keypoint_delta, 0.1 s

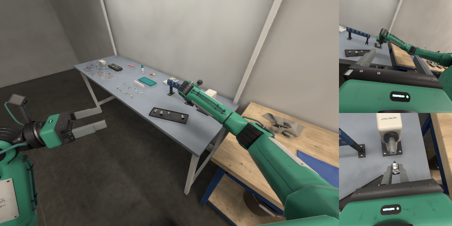R 189 510 669, 48 79 39, 74 -12 -66, 21. L -215 262 282, 84 7 54, 54 -26 -80, 110. Camera 646, 0 66 75, 100 0 0

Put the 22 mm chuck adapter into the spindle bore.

R505500506517497486486502513 L500500500
